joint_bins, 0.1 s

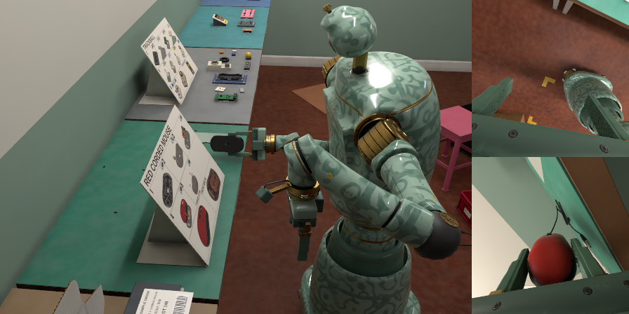R joints -14 -2 -14 133 -46 -29 -18, 468 -202 58, 99 -14 -4, 2 38 -92, 61. L joints 143 97 -106 126 160 -147 91, 339 442 196, 0 0 -100, 0 -100 0, 110. Torso joints 226. Base. Camera 502 1223 903, -3 -85 -53, -100 4 -1

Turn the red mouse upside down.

129 129 127 128 131 124 168 111 128 128 127 128 127 129 127 255 129 128 128 128
